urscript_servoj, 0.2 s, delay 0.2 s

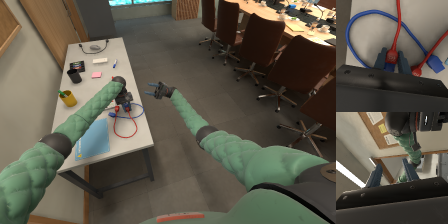R joints 38 7 -14 42 134 -102 0, 887 -97 181, -16 84 52, -21 49 -85, 50. L joints 51 12 -56 55 55 -93 -138, 895 62 16, -21 -5 -98, -15 99 -2, 27. Torso joints 872. Base. Camera 143 -21 827, 62 -17 -77, -27 -96 0
servoj([0.6605, 0.1195, -0.2457, 0.7316, 2.3410, -1.7731, -0.0063]) # right
rq_move(138) # right
servoj([0.8920, 0.2056, -0.9858, 0.9542, 0.9606, -1.6200, -2.4154]) # left
rq_move(191) # left
set_torso([0.872])
set_base([0.000, 0.000, 0.0000])

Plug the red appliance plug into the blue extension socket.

servoj([0.8930, 0.2045, -0.9859, 0.9517, 0.9608, -1.6207, -2.4163]) # left
rq_move(138) # left
set_base([0.000, 0.000, 0.0003])
